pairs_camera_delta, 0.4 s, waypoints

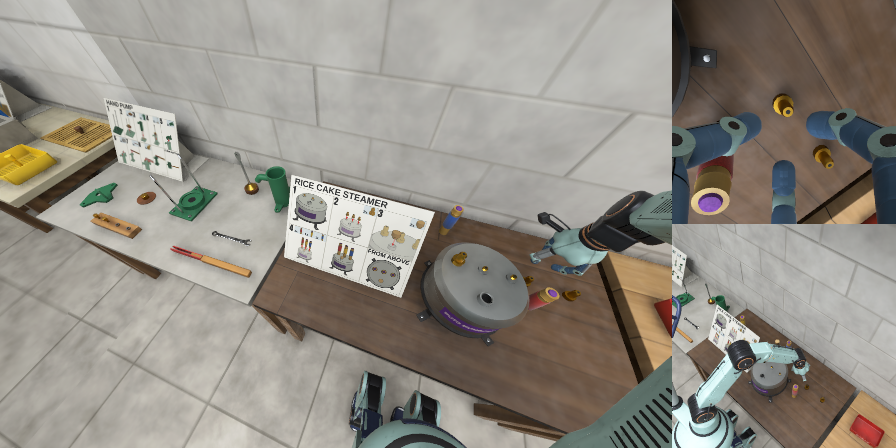R 584 97 621, 15 43 89, 99 -14 -9, 38, tips 0 -27 146, 23 13 146, -23 13 146. Base. Camera 723, 0 -59 -81

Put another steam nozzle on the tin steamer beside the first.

position x=+44 y=+64 z=+79 rotation rx=-12.0 ry=-15.9 rz=-9.4 thumb thumb_x=+0 thumb_y=+0 thumb_z=+0 index index_x=+0 index_y=+0 index_z=+0 middle middle_x=+0 middle_y=+0 middle_z=+0 | base forward=+0 left=+0 turn_left=+0.0
